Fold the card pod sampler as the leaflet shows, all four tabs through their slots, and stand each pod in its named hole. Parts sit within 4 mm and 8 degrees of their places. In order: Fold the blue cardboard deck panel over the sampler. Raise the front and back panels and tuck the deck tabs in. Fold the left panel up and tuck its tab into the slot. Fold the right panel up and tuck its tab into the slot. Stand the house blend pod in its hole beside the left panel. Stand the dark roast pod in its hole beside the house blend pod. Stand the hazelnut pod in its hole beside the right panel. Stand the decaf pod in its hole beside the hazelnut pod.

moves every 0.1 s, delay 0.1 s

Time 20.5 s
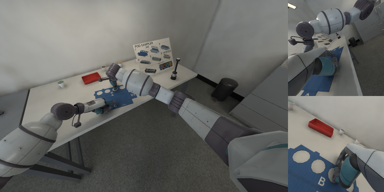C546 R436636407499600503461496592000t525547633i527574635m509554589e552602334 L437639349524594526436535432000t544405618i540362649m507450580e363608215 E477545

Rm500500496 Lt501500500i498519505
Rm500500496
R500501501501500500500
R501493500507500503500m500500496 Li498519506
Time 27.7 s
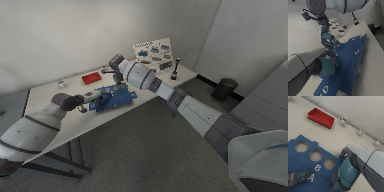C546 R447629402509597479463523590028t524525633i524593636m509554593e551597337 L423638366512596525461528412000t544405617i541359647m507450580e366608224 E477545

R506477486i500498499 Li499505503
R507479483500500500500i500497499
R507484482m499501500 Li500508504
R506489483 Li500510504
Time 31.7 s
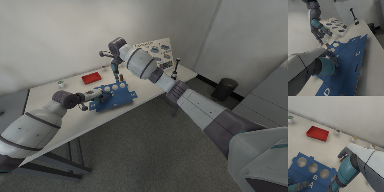C546 R444609407497597476463521590084t521486652i522628653m509555593e549590340 L424636367511597523461526412000t544405617i540365650m507450580e366606227 E477545

R500502501500500501500t500503501i500497501
R500504502499501502500t500506501i500493501 L500502501i500501501
R501505502499501503500t500509501i500490501 L501493501
R501505502499501503500t500511500i500490500 L502484499
R502505502499501502500t500511500i500490500 L511480492497498501500
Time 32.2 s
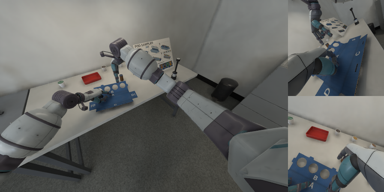C546 R444610407493597475463521591072t522494653i522618655m509555593e550592339 L424635367510597523461525412000t544405617i540365651m507450580e366605227 E477545

R501504501498501502500t500511500i500490500 L520483483496497502500i500499499
R501503501498501503500t500510500i500489500 L527491478495496502500
R501504501499500503500t500511500i500489500 L528497478495496502500
R501504502499500503500t500511500i500489500 L528502479494496502500
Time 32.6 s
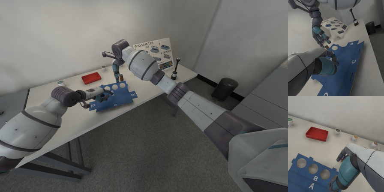C546 R444611408490596473463522590052t522507653i522605655m509555593e551594339 L432629359507598518464519409000t544405617i540365650m507450580e366606228 E477545

R501504502499501503500t500511500i500489500 L526504481495497502500
R501504502499501502500t500511500i501489500 L517507488497498501500
R501505501499501502500t500510500i500495500 L506509496
R501504501499501503500t500509500i501495500 L500511499499500500500
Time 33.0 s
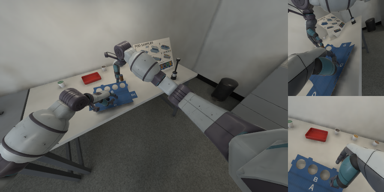C546 R445613408486595471463522590032t522521653i522591655m509555593e552595338 L441631353505599513468514406000t544405617i540364650m507450580e368609228 E477545

R501505501499501503500t500499500i500497500 L500514500e500501498
R501504502499501503500t500503499i501490499m500500498 L501515500
R501505501t500501500i500498500m499500500 L500516500
R501508501499500501500t500504500 L499515500
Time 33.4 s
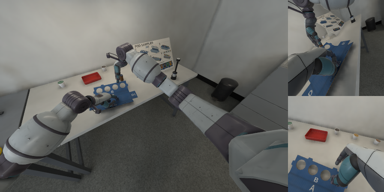C546 R445615409482594470464522591024t522525653i523585654m509555592e553597337 L441635353505599514468515406000t544405617i540362649m507450580e368610227 E477545

R499512501t500500501i500501500
R499514502t500506499i500494499m500500499 Li501504502
R500514502t500502500i500501500m500500501 L500511501
R500513502 Li500505502
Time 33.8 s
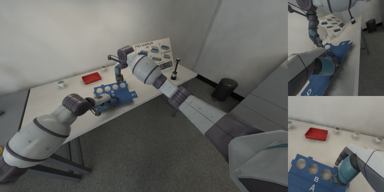C546 R445619409481593470463522590019t522529653i523583654m508555592e553599336 L441636353507598516468518407000t544405617i540360648m507450580e368611225 E477545

R501512500i500501501m500500501 Li500506503
R503507494t500504500i500496500 Lt501500500i500507503
R505500489i500495500 Li500508503
R505494488t499505500i500494500 L500511501i500508503
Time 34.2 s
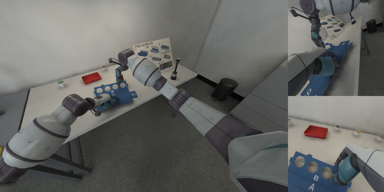C546 R446622407481593470463522590017t522531653i523583655m508555593e556602335 L441636353507598517468518407000t544405617i540361648m507450580e369611225 E477545

R504492491t499504500i500495500e509499501 Li500509503
R503494494500500500500t500503500i500501500
R502496496501500501500t500504500 Li500509504
R501498496501500501500t500504500 Li500510504
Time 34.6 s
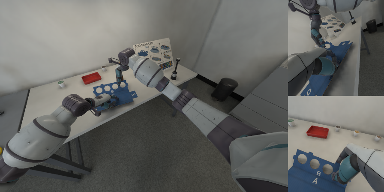C546 R448619403481594471464521591012t521536653i523581655m508555593e559602335 L441636353507598517468518407000t545405617i540361648m507450580e368611225 E477545

R502498496502500501500t500504500
R502497496502500501500t500504500 Li500510504
R502497496502500501500t500504500i500499500 Li500511504
R502497496t500504500
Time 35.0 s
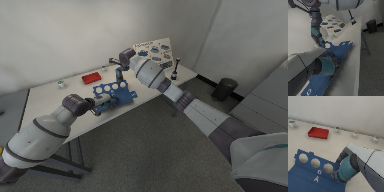C546 R448617401479594474463518591008t521541653i523583655m508555593e562603334 L441636353507598517468518407000t545405617i540362649m507450580e368611225 E477545

R502498496502500500500t500504500
Rt500504500 Li500511504
Rt500504500 Li500512504
Rt500504500
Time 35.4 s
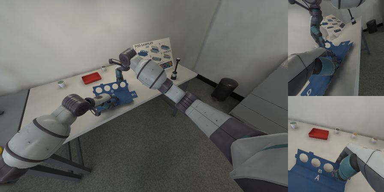C546 R449616399479595476463515592003t522545653i523584655m508555593e563604333 L441636353507598517468519407000t545405617i540362649m507450580e368611225 E477545

Rt500503500
Rt500503500 Li499512504
Rt500503500 Li499512504
Rt500502499i501494499 Li499513504
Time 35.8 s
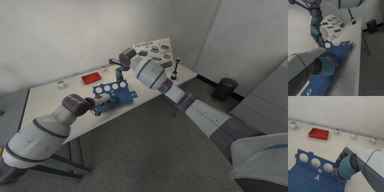C546 R449616399479595476463515592000t522549653i523583655m508555593e563604333 L441635353507598517468519407000t545405617i541363649m507450580e368611225 E477545

Rt500507497i501488497m500500496
Rt501512495i502483495
Rt501511495i502485495m500500496
Rt501508497i502490497m500500496 Li499513504
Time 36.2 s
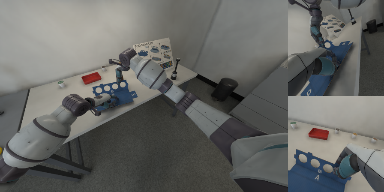C546 R449616399479595476463515592000t522556651i524574653m508555589e563604333 L441635353507598517468519407000t545405617i540363649m507450580e368611225 E477545

Rm500500496
R500500500500500501500m500500496
R503500493505500503500t501508497m500500496
R508499485512500505500m500500496
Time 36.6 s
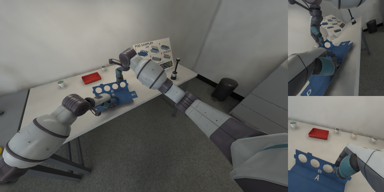C546 R449616399478595477463514592000t522556651i525574653m508555585e565605332 L441635353507598517468519407000t545405617i540363649m507450580e369611225 E477545

R509497481514499505500m500500496 Li499513504
R508496483512499505500m500500496
R506497486510500504500m500501497
R506497487510500504500
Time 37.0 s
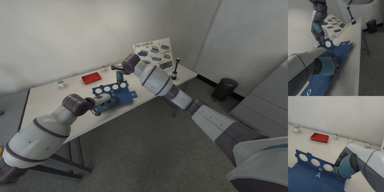C546 R452614393472596493462496593000t523556651i525574653m508555580e574610327 L441636354507598517468518407000t545405617i540363649m507450580e368611225 E477545

R506497487511500504500
R506498487511500505500 Li499514505
R506500487511500505500e522510484
R507500486511500505500
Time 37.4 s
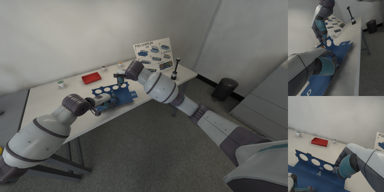C546 R454613388466594508463479591000t523556651i525574653m508556579e582615321 L441635353507598517468519407000t545405617i540363649m507450580e369611225 E477545

R506501486512500504500
R506503487512500504500
R506504487511499504500 Li498514504
R506504487511499505500
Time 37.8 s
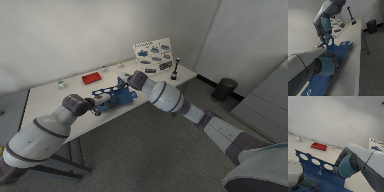C546 R456613382459588525466459585000t523556651i525574653m508556579e591622312 L441636354507598517468519407000t545405617i540363650m507450580e369611225 E477545

R506504487511500505500
R506506488510500504500
R505506489509500504500 Li499514504
R505507489509500504500 L499511500
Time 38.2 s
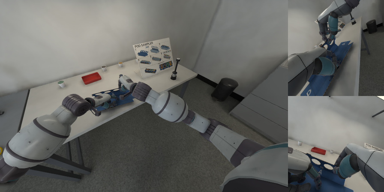C546 R458614377453580538468445577000t523556651i525574653m508556579e597628302 L441636354507598517468519407000t545405617i540364649m507450580e369611225 E477545

R504506492507500502500 L500498504
R502505497504500501500 L502483508
R500503501502500501500 L498474500493505503500
R500503501501500501500 L492472486491512502500i500498500
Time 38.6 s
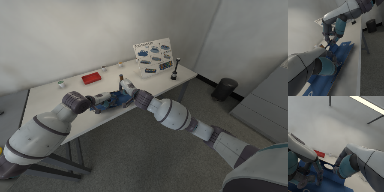C546 R460615374451575545470437572000t523556651i525574653m508556579e599631296 L442631355506599514467515407000t545405617i539376653m507450580e368607230 E477545

R500502500e502500499 L487472478490516502500i501489497
R500503499501500500500e502500499 L485472478490516501500i501488497
R500503500502500500500e501501497 L481469489490516500500
R500504500e501503495 L476466501490516500500i500496499
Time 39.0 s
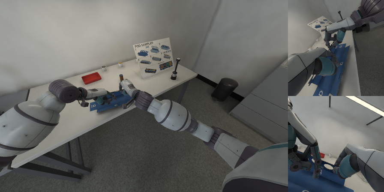C546 R460615374450573546471436571000t523556651i525574653m508556579e599631295 L436620346504600500447502415000t545405617i540366651m507450580e361595232 E477545

R501508498504500502500e501509486 L473469516490516500500
R502512496509500504500e502516474 L472479528490516500500
R503515494512500505500 L474492538491517501500
R502516494512500505500 L477501543491516501500
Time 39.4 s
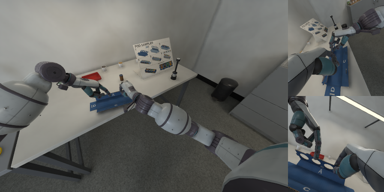C546 R460617373447567553474428564000t523556651i525574653m508556579e600637286 L425609353502599486429492430000t545405617i540364650m507450580e364586248 E477545

R502513496508500503500 L486504531494511501500
L494502514
R500502500
hold
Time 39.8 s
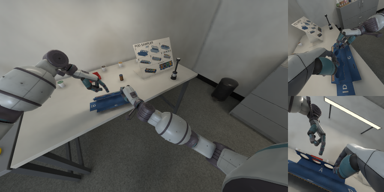C546 R461621371445559559477421557000t522556651i525574653m508556579e598641278 L420610363499598479420487441000t545405617i540364650m507450580e369583257 E477545

L500501500
R501504500502500501500 L501514500
R502508499504500503500 L501528498500499500500
R502512498504500503500 L502536494
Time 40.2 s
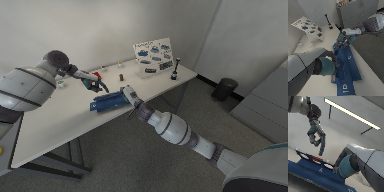C546 R461621371444557560478420556000t522556651i525574653m508556579e597643274 L420613362499598480421487441000t545405617i540364650m507450580e369585256 E477545

R502512498503500501500 L502535492
R501509499502500500500 L503531493
R501507500i501492498 L503526495e500509492
R501506500500500500500t500504499i500497499 L502522498e500506495
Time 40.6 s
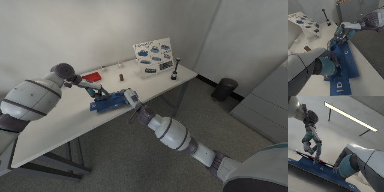C546 R461624371443553562479417552000t522555651i525574653m508556579e596646268 L421627360499598479421487440000t545405617i540364650m507450580e369591252 E477545

R500505500t500501500i500501500 L500520499
R500502500t500501499 L500517499t499501501i500499499
R500502499t501502499 L500516499t499501502
R500497493499502498500 L501515500t499502503
